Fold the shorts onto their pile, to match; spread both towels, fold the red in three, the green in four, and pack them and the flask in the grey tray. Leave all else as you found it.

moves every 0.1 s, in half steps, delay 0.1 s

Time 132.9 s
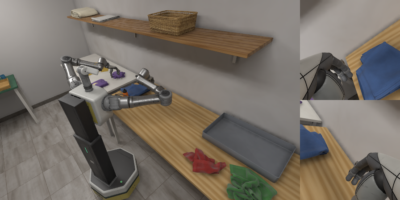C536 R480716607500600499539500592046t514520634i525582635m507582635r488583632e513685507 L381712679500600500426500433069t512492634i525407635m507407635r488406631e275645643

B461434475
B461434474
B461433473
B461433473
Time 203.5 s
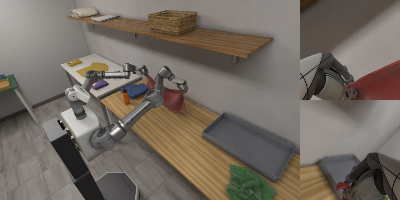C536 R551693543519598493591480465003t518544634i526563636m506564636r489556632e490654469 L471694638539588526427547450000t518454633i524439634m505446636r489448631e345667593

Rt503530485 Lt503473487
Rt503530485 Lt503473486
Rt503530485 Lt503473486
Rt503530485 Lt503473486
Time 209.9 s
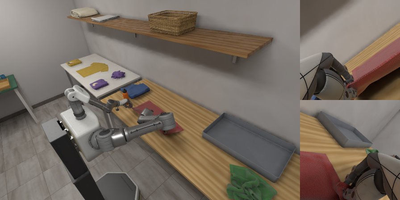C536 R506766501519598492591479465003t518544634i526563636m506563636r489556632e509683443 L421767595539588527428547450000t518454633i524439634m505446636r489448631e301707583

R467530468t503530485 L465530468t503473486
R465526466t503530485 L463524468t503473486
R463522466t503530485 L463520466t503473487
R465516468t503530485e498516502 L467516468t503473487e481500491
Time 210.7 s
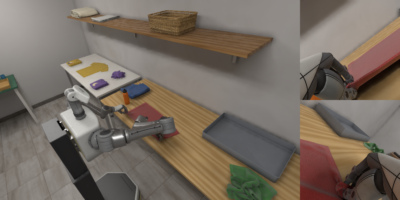C536 R494774491520598493591479464002t518544634i526563636m506564636r489556632e509691442 L409775585539588527428547450000t518454633i524439634m505446636r489448631e292710577

Rt503530485 Lt503473487
Rt503530485 Lt503473487
Rt503530485 Lt503473487
Rt503530485 Lt503473486
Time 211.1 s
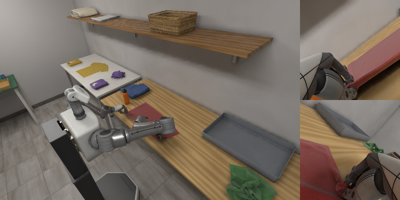C536 R494774490519598492591479464002t518544634i526563636m506564636r489556632e508691442 L409775585539588527428547450000t518454633i524439634m505446636r489448631e292710577

Rt503530485 L498498498t503473486
Rt503530485 Lt503473486
Rt503530485 Lt503473487
Rt503530485 Lt503473487
Rt503530485 Lt503473487
Rt503530485 Lt503473486
R501500496t503529486 Lt503473486
Rt502522491i496484494m500490496r500501500 Lt503473486
R501500496t500507497i498492497m500494497r500504500 Lt503473487
R501500496t499493501i499501499m500501499r500508499 Lt503473487
Rt498491501i500503499m500502499r500508499 Lt503473487
R501500496t499492500i499503499m500503499r500507500 Lt503473486
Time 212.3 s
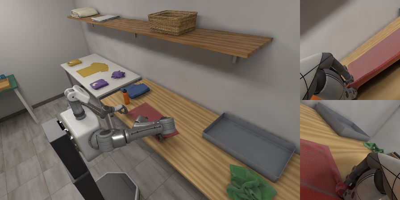C536 R494774490519598492591479464005t517542634i525563636m506563636r489559631e509691442 L409775585539588527428547450000t518454633i524439634m505446636r489448631e292710577

Rt499494500i500503500 Lt503473486
Ri500501500 Lt503473486
Ri500502500m500502500r500503500 Lt503473487
R501498496i500502500m500502500 Lt503473487
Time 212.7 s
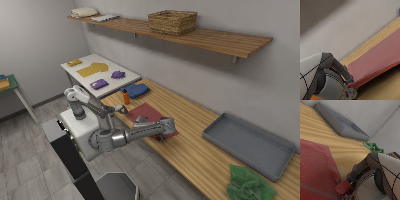C536 R494775490519598492591479464017t516533634i525566635m506566635r489566631e509691442 L409775585539588527428547450000t518454633i524439634m505446636r489448631e292710577

Ri500502500m500502500r500503500 Lt503473487
Rt499497500i500504500m500504500r500504500 Lt503473486
R501498496 Lt503473486
Lt503473486
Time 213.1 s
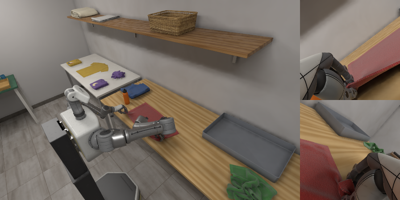C536 R494774490519598492591479464021t515532634i525569635m506569635r489570631e509691442 L409775585539588527428547450000t518454633i524439634m505446636r489448631e292710577

Lt503473487
R500500498t499497500i500503500m500503500r500503500 Lt503473487
Ri500503500 Lt503473487
Lt503473486
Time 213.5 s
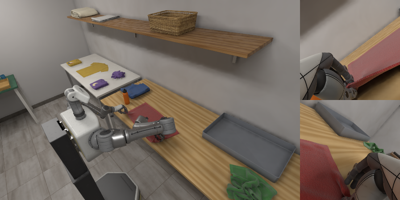C536 R494774490519598492591479464026t515529634i525572635m506572635r489572631e509691441 L409775585539588527428547450000t518454633i524439634m505446636r489448631e292710577

Rm500501500 Lt503473486
Rr500501500 Lt503473486
R501498496t500499500i500501500m500501500 Lt503473487
Rt499497500i500503500m500503500r500503500 Lt503473487
Ri500503500m500503500 Lt503473487
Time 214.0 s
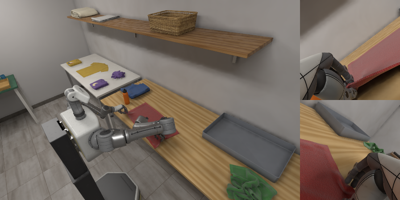C536 R495774490519598492591479464032t515527634i525575635m506575635r489575631e509691441 L409775585539588527428547450000t518454633i524439634m505446636r489448631e292710577

Lt503473486
Lt503473486
R501498496t499496500i500503500m500503500r500504500 Lt503473486
Lt503473487
Lt503473487
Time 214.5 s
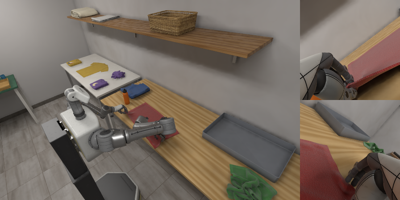C536 R495774489519598492591479464040t514523634i525579635m506579635r489580631e509691441 L409775585539588527428547450000t518454633i524439634m505446636r489448631e292710577

Rt500499500i500501500m500501500 Lt503473487
Lt503473486
Ri500501500m500501500 Lt503473486
R501500496t500497500i500503500m500503500r500503500 Lt503473486
Ri500503500m500503500 Lt503473487
Lt503473487
Lt503473487
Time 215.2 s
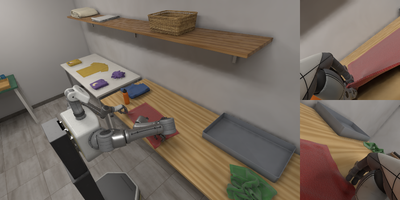C536 R495775489519598492591479464048t513519634i525583635m507583635r489584631e509691441 L409775585539588527428547450000t518454633i524439634m505446636r489448631e292710577

Lt503473486
Lt503473486
Lt503473486
Lt503473487
Lt503473487
Lt503473487
Lt503473486
Lt503473486
Lt503473486
Lt503473487
Lt503473487
R500498500 Lt503473487
Lt503473486
Lt503473486
Lt503473486
Lt503473487
R501488496500498502500t500499500i500502500m500501500r500501500 Lt503473487
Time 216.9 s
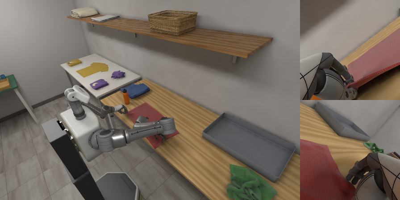C536 R495774489519598492591479464049t513518634i525583635m507584635r489584631e509691441 L409775585539588527428547450000t518454633i524439634m505446636r489448631e292710577

R501468494501492504500 Lt503473487
R505448493503484507500t500498500i500503500m500503500r500502500 Lt503473486
R508438487505478509500t500497500r500503500e516438452 L498498498t503473486
R510440487502472511500i500502500m500503500 Lt503473486
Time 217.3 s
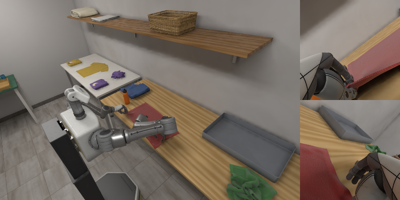C536 R495767489516599495594483471053t513517634i525586635m507585635r489586631e510687437 L409775585539588527428547450000t518454633i524439634m505446636r489448631e292710577

R510450485501470506500t500498500r500502500 Lt503473487
R510460485499468504500t500498500i500502500m500502500r500502500 Lt503473487
R510466485500468502500 Lt503473487
R512470486500470502500t500498500i500502500m500502500r500502500 L500498498t503473486
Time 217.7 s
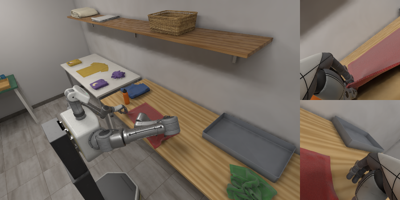C536 R497758486513599498599487492057t513514634i525588635m507588635r489589631e513676426 L409775585539588527428547450000t518454633i524439634m505446636r489448631e291710577

R512472486500470502500 Lt503473486
R515474484499470504500t500498500i500502500m500502500r500502500 Lt503473486
R515476484501468504500e499468431 Lt503473487
R517478484502468502500t500498500i500502500m500502500r500502500 Lt503473487
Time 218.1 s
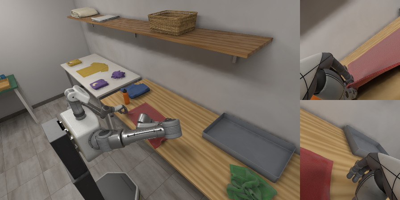C536 R500752484511599500598489514061t512512634i525590635m507590635r489591631e514670414 L409775585539588527428547450000t518454633i524439634m505446636r489448631e291710577

R515480482500468502500 Lt503473487
R517484482500470502500t500498499i500502500m500502500r500502500 Lt503473486
R519486483502470502500 Lt503473486
R519488483502470502500t500498500i500502500m500502500r500502500 Lt503473486
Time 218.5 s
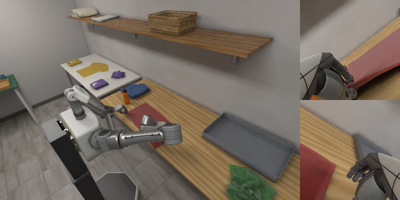C536 R504749481509600502593491536065t512511634i525592635m507592635r489592631e512665400 L409775585539588527428547450000t518454633i524439634m505446636r489448631e292710577

R519490481499468504500r500501500 Lt503473487
R519492483499472504500t500498500r500501500 Lt503473487
R514496486502478502500t500499500i500501500 Lt503473487
R509498491502486500500 Lt503473486
